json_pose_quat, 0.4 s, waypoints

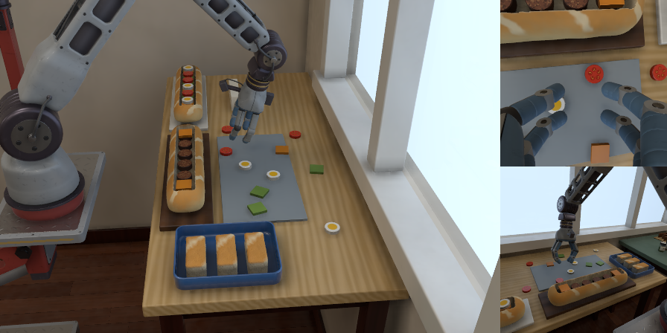R 738 220 100, -28 16 -95, 8 99 14, 41, tips 18 -28 147, 18 28 147, -18 28 147, -18 -29 146. Base. Camera 651 -1032 779, 8 84 -54, 100 -9 0
{"arm": {"position": [0.738, 0.220, 0.100], "rotation": [0.144, -0.032, -0.986, -0.076], "gripper": 0.041, "thumb": [0.018, -0.028, 0.147], "index": [0.018, 0.028, 0.147], "middle": [-0.018, 0.028, 0.147], "ring": [-0.018, -0.029, 0.146]}, "base": [0.000, 0.000, 0.000]}

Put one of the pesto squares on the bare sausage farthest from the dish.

{"arm": {"position": [0.882, 0.172, 0.062], "rotation": [0.123, -0.083, -0.989, -0.027], "index": [0.018, 0.029, 0.147], "ring": [-0.018, -0.028, 0.146]}}
